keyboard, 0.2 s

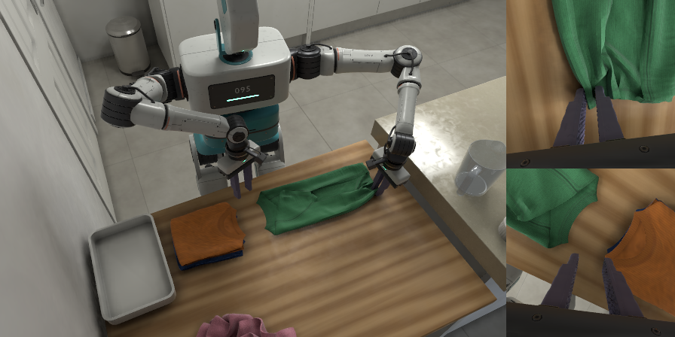R -53 1040 751, 4 100 -8, -73 -2 -68, 36. L 407 1136 816, -4 99 10, -46 -10 88, 15. Base. Camera 1952, -2 78 63, 100 2 0

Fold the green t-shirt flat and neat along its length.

L> a2 w2 x5
